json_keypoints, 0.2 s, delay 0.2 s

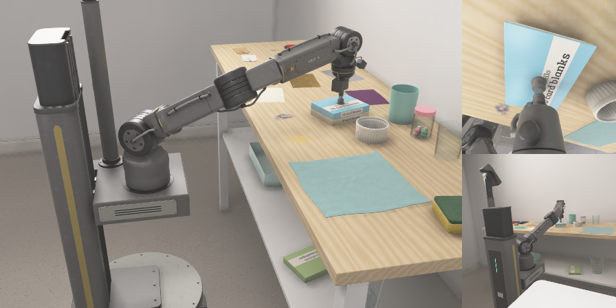R 662 -57 467, 3 3 -100, 71 -70 0, 40. Base. Camera 92 -1394 1029, 15 88 -46, 98 -17 -1
{"arm": {"points": [658.3, -61.0, 587.0, 640.6, -35.9, 467.2, 683.3, -78.1, 467.1]}, "base": [0.0, 0.0, 0.000]}

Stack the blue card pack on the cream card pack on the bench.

{"arm": {"points": [657.2, -61.1, 591.8, 639.6, -35.8, 472.1, 682.2, -78.0, 471.9]}}
